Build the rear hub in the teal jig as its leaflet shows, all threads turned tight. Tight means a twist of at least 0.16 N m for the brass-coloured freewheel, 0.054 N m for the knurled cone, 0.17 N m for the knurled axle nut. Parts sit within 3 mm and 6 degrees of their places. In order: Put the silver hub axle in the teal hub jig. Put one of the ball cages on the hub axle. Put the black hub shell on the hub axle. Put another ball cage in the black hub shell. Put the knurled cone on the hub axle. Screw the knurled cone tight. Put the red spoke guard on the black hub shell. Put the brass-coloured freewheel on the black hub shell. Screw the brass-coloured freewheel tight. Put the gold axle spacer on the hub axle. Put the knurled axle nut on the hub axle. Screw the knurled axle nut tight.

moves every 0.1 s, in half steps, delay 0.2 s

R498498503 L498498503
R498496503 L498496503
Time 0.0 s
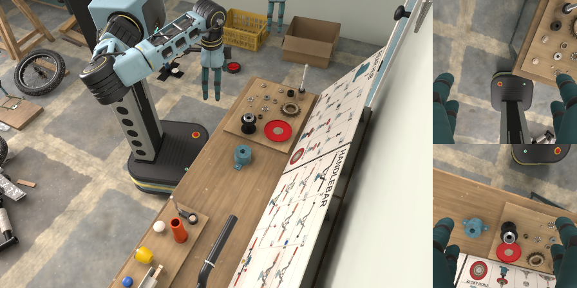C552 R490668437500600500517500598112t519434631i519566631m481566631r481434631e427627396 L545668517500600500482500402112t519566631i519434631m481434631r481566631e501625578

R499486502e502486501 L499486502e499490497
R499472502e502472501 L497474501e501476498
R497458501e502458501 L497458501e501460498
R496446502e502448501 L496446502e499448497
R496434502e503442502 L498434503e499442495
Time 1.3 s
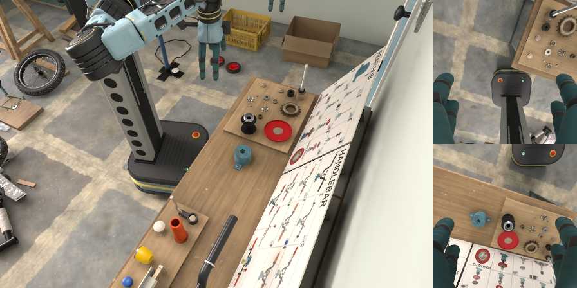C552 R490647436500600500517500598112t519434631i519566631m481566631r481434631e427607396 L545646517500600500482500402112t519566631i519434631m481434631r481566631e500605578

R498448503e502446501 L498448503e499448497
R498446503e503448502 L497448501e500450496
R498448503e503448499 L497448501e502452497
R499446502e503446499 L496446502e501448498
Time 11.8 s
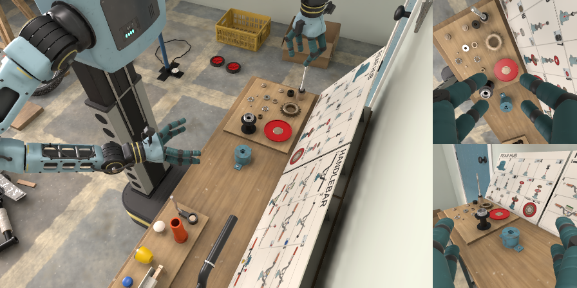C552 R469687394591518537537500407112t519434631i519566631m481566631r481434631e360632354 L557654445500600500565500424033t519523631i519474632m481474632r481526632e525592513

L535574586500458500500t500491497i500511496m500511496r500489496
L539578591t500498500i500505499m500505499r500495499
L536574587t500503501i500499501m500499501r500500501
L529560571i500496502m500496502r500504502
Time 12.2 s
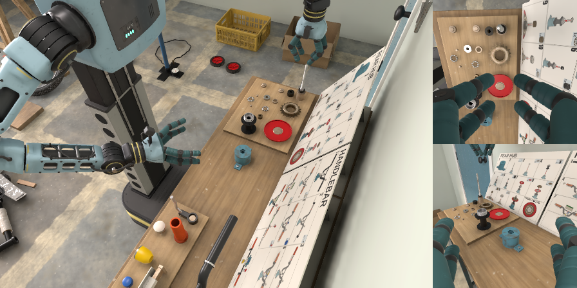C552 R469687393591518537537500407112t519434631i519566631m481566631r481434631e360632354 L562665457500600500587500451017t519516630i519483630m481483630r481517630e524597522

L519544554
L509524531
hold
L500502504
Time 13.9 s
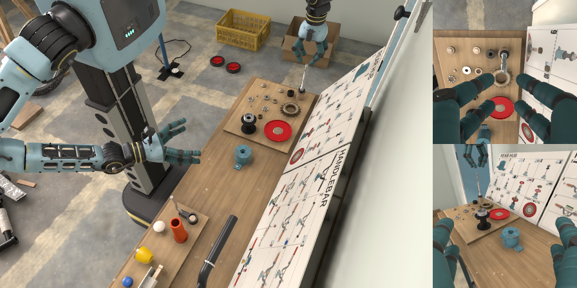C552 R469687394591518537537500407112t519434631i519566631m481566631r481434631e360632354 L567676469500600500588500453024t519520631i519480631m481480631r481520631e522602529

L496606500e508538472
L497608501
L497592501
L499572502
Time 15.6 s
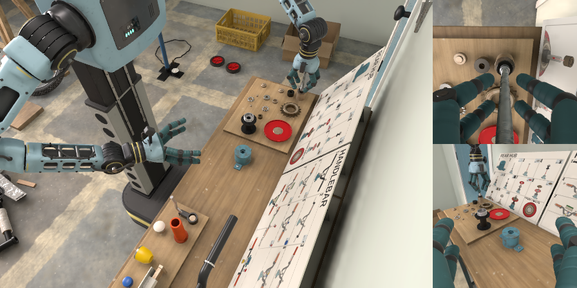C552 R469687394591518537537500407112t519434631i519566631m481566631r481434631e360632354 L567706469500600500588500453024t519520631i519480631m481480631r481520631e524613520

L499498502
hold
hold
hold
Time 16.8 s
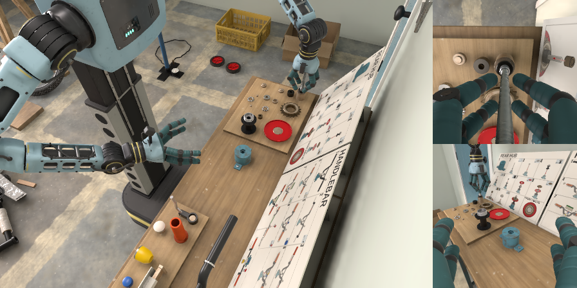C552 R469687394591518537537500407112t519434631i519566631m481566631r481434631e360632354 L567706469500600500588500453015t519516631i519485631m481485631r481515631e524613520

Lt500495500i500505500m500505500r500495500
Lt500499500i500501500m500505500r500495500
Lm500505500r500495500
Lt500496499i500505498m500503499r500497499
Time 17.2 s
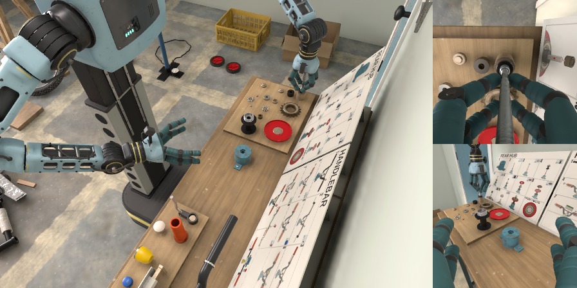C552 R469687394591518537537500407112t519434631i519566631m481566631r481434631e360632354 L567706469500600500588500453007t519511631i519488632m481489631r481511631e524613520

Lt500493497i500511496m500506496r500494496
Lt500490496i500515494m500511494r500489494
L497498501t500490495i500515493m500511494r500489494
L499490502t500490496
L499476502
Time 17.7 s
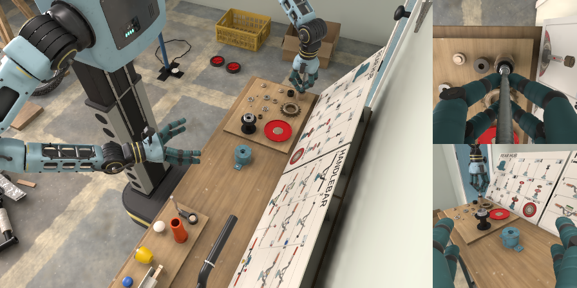C552 R469687394591518537537500407112t519434631i519566631m481566631r481434631e360632354 L567706469500600500588500453004t519510631i519490632m481494630r481506630e524613520

L499456502t500491496
L493442496
L483440482
L464446459
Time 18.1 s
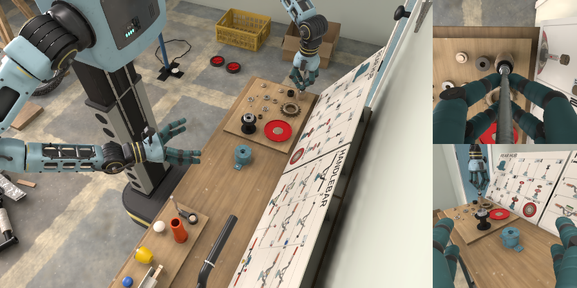C552 R469687394591518537537500407112t519434631i519566631m481566631r481434631e360632354 L567702469500600500588500453004t519510631i519490631m481494630r481506630e524612521

L436460429
L412470402
L395480383
L389486377e513496419
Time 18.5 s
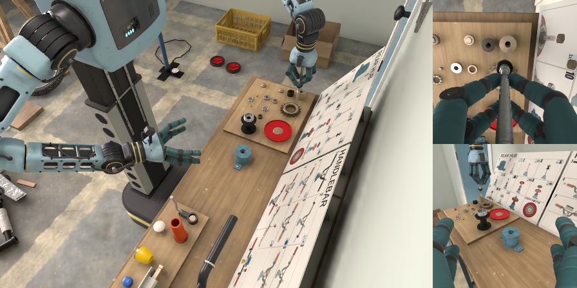C552 R469687394591518537537500407112t519434631i519566631m481566631r481434631e360632354 L560694461500600500588500453004t519510631i519490631m481494630r481506630e524608522

L384490374e511496408
L384492374e506498396
L384496374
L384498374
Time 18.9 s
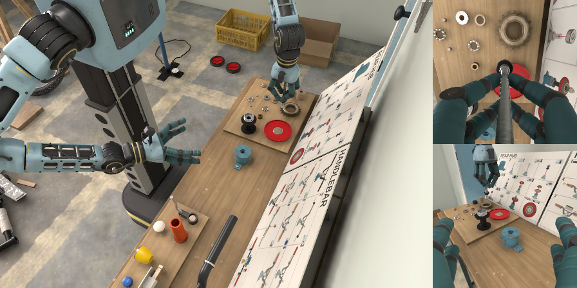C552 R469687394591518537537500407112t519434631i519566631m481566631r481434631e360632354 L542692440500600500588500453004t519510631i519490631m481494630r481506630e526607511

L384500374
L385506377
L391510383
L406518399
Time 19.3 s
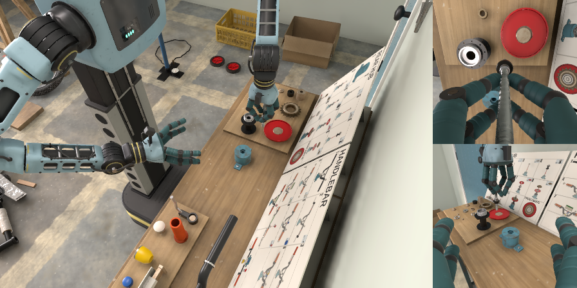C552 R469687393591518537537500407112t519434631i519566631m481566631r481434631e360632354 L523692419500600501588500453004t519510631i519490631m481494630r481506630e526608492

L433528429
L461528460
L481520484
L495510497
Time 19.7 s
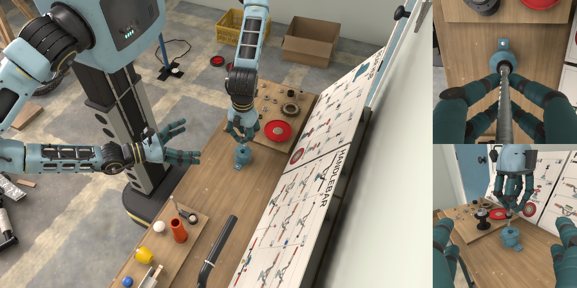C552 R469687393591517537537500407112t519434631i519566631m481566631r481434631e360632354 L509696402500600501588500453004t519510631i519490631m481494630r481506630e519613474

hold
hold
hold
hold
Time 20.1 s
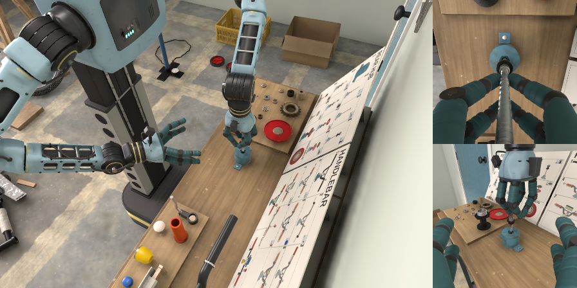C552 R469687393591517537537500407112t519434631i519566631m481566631r481434631e360632354 L508698401500600500588500453004t519510631i519490631m481494630r481506630e517615472

hold
hold
L501498505
hold
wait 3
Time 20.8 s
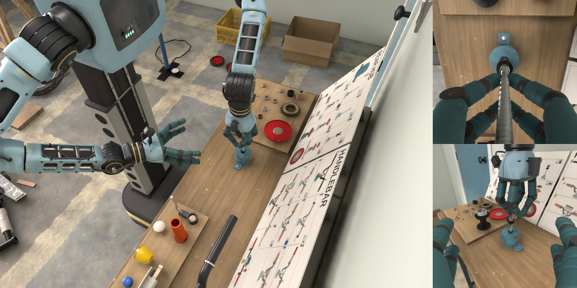C552 R469687393591517537537500407112t519434631i519566631m481566631r481434631e360632354 L508698401500600500588500453004t519510631i519490631m481494630r481506630e518615472

L498502503
L496506502
L496508502
L497508501
L499506502
L499506502
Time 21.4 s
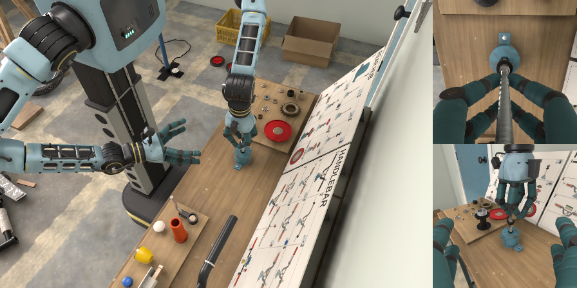C552 R469687393591518537537500407112t519434631i519566631m481566631r481434631e360632354 L508699401500600500588500453004t519510631i519490631m481494630r481506630e517615472

L498504503
L498504503
hold
L500502504
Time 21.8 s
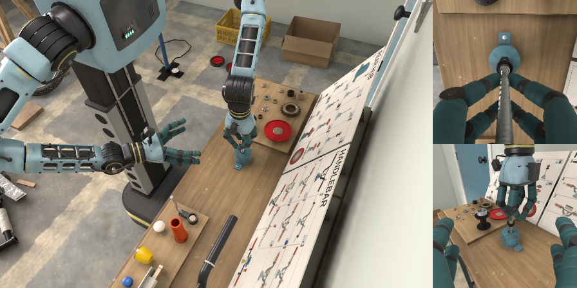C552 R469687393591518537537500407112t519434631i519566631m481566631r481434631e360632354 L508700401500600500588500453004t519510631i519490631m481494630r481506630e517616471

L501502503
L501504503
L499504502
hold
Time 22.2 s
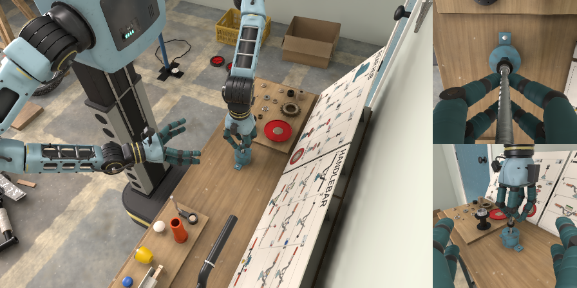C552 R469687393591517537537500407112t519434631i519566631m481566631r481434631e360632354 L508701401500600500588500453004t519510631i519490631m481494630r481506630e517616471

L498502503
L498502503
L498506503
L501508503
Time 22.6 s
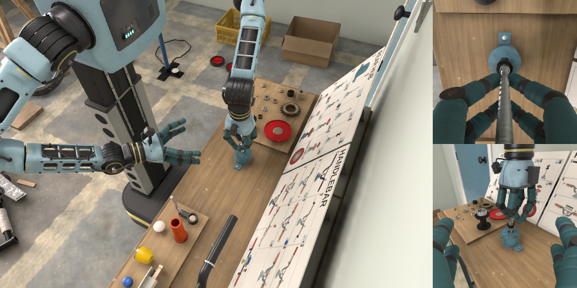C552 R469687393591517537537500407112t519434631i519566631m481566631r481434631e360632354 L508701401500600500588500453004t519510631i519490631m481494630r481506630e517617471

L501510503
L499510502
L499512502
L498512503
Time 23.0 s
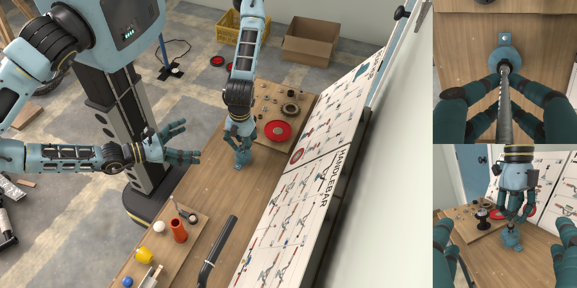C552 R469687393591518537537500407112t519434631i519566631m481566631r481434631e360632354 L508703401500600500588500453004t519510631i519490631m481494630r481506630e517618471

L498512503
L498512503
L499510502
L501508503
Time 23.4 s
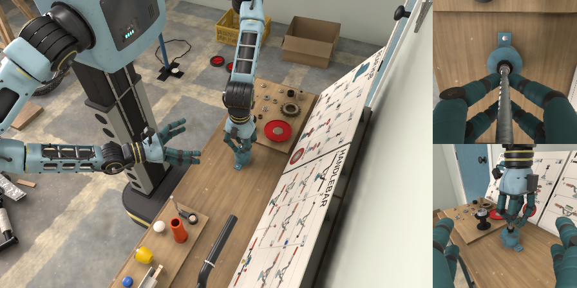C552 R469687393591518537537500407112t519434631i519566631m481566631r481434631e360632354 L508705401500600500588500453004t519510631i519490631m481494630r481506630e516619471

L501506503
L499506502
L498506503
L498508503
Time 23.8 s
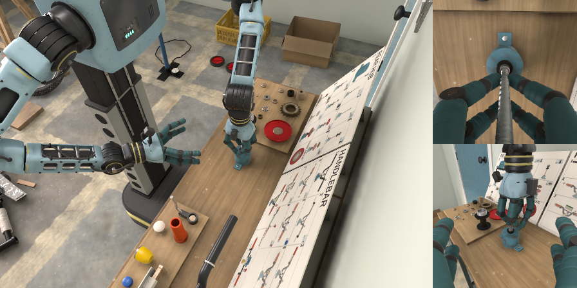C552 R469687393591517537537500407112t519434631i519566631m481566631r481434631e360632354 L508707401500600500588500453004t519510631i519490631m481494630r481506630e515620470

L500508504
L499498502
hold
hold
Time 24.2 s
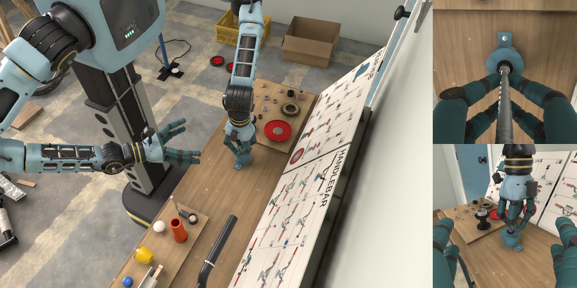C552 R469687393591517537537500407112t519434631i519566631m481566631r481434631e360632354 L507708401500600500588500453004t519510631i519490631m481494630r481506630e515620470

hold
L500498504
hold
Li500515493
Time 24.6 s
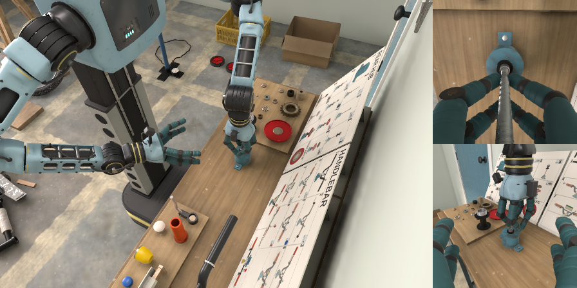C552 R469687393591518537537500407112t519434631i519566631m481566631r481434631e360632354 L507708401500600500588500453004t519510631i519490631m481494630r481506630e515620470

Lt500497500i500508497m500504499r500496499
Lt500513503i500488503m500483505r500517505
L499500502t500539504i500470505m500462506r500538506
L499500502t500548500i500451501m500454503r500546503
Lt500540497i500459499m500454497r500546497
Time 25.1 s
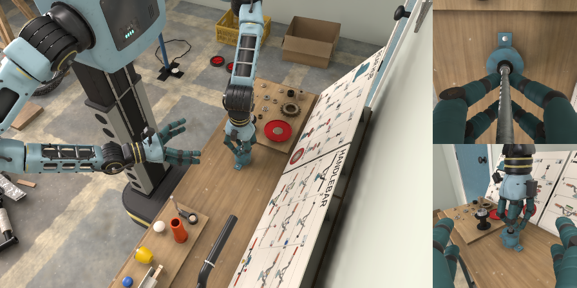C552 R469687393591517537537500407112t519434631i519566631m481566631r481434631e360632354 L508708401500600500588500453005t519511632i519489632m481494631r481506630e515620470

Lt500523495i500470495m500469495r500531495
Li500484495
Li500492497
Lt500498500i500500499m500501499r500499499
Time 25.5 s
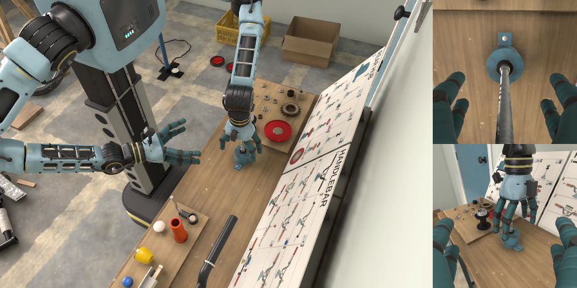C552 R469687393591517537537500407112t519434631i519566631m481566631r481434631e360632354 L507708401500600500588500453104t519562632i519442634m481441634r481559634e515620470

L501482503t500488500i500511500m500511499r500489499
L501462503t500488500i500512500
L499432502t500489499i500511499m500510499r500490499
L499408502t500489499i500510499m500510499r500489499
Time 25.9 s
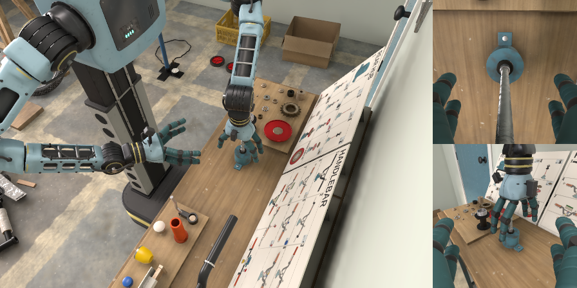C552 R469687393591517537537500407112t519434631i519566631m481566631r481434631e360632354 L507707401500600500588500453107t519561632i519439632m481438632r481562632e515620470

L499394506t500488495i500511497m500511498r500488498
L502394513t500487488i500512490m500512492r500488492
L509428547495500504500t500483483i500515485m500515486r500485485
L517472592489500507500t500486485i500515483m500516483r500484483
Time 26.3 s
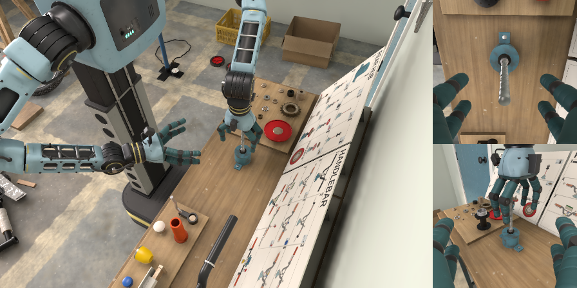C552 R469687393591517537537500407112t519434631i519566631m481566631r481434631e360632354 L508694401500600499588499453076t519545630i519453631m481452631r481548631e518613473

L526514632481500512500t500491490i500512487m500513486r500487486
L529536650476500516500t500497496i500505494m500508491r500494493
L529548657472500520500t500499498i500503496m500503496r500497496
L526554658469500521500t500499500i500501500m500501500r500499500e488520698
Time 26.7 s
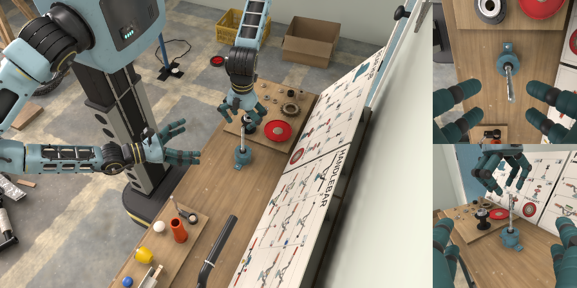C552 R469687393591517537537500407112t519434631i519566631m481566631r481434631e360632354 L510687412498600494588499453041t519527612i519470614m481470615r481529614e525608488

L525556657467500520500t500497498i500505498m500503499r500496498
L526558655464498521500t500500501i500501499m500501499r500499499
L527562654465498519500t500501500
L528566652468498518500
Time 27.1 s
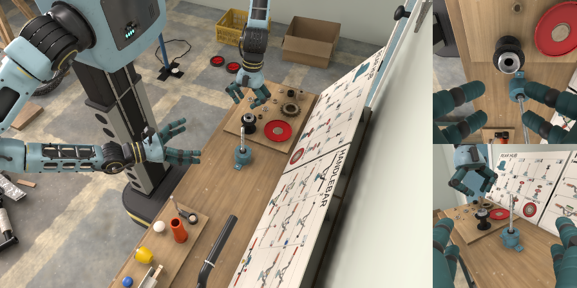C552 R469687394591518537537500407112t519434631i519566631m481566631r481434631e360632354 L515695438487596476588500452035t519525610i519474611m481474611r481526611e524612521

L525570641473500514500
L521572625478500510500
L512568584484500507500
L500558542
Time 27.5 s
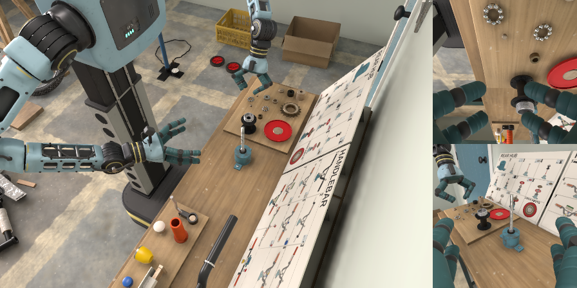C552 R469687394591518537537500407112t519434631i519566631m481566631r481434631e360632354 L518704459478589460588501453035t519526610i519474610m481474610r481526610e512614545

L496540511
hold
hold
hold
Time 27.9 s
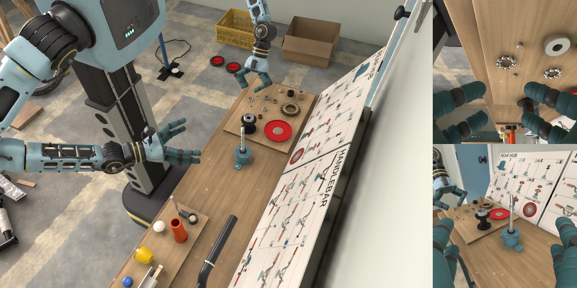C552 R469687394591518537537500407112t519434631i519566631m481566631r481434631e360632354 L520716472474584452588501453035t519526610i519474610m481474610r481526610e509617549

hold
hold
hold
L497500501
L497500498
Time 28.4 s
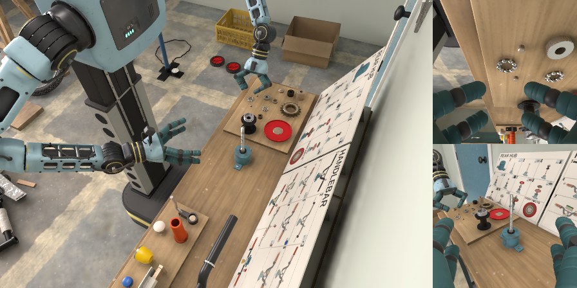C552 R469687394591518537537500407112t519434631i519566631m481566631r481434631e360632354 L520717472474584452588500453035t519526610i519474610m481474610r481526610e509618548

hold
hold
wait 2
L497502498
L496506495
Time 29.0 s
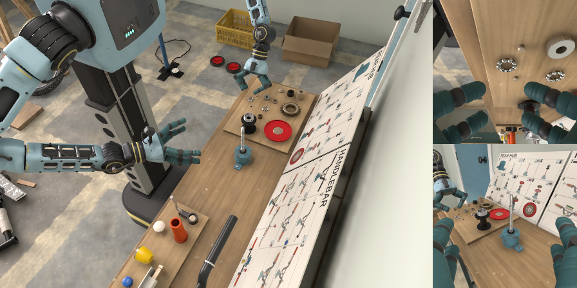C552 R469687394591518537537500407112t519434631i519566631m481566631r481434631e360632354 L519717472474584452588500453035t519526610i519474610m481474610r481526610e509618548

L495508492
L495510492498500499500
L495510492
L495510492
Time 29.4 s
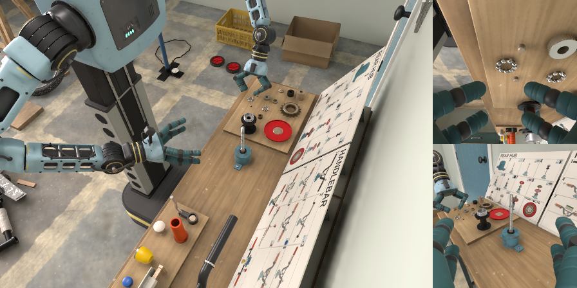C552 R469687394591518537537500407112t519434631i519566631m481566631r481434631e360632354 L519718471474584452588500453035t519526610i519474610m481474610r481526610e510619547

L495510492
L495512492
L494512494
L494512494
